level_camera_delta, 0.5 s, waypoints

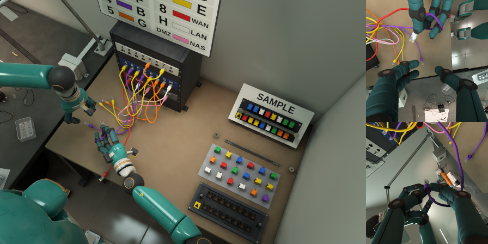R -253 990 440, -53 5 85, -42 85 -32, 11, tips 0 -7 145, 12 12 143, -12 31 147. L -323 964 481, -2 100 0, -65 -1 -76, 31, tips 0 25 145, 12 -24 147, -12 -23 147. Base. Camera 1171, 3 90 43, 100 -3 0

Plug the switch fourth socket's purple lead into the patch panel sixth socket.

R573419511488540500489t500515493i500478488m500501500 L440582539500428500499t500500500i500500500m500501500 B500500500
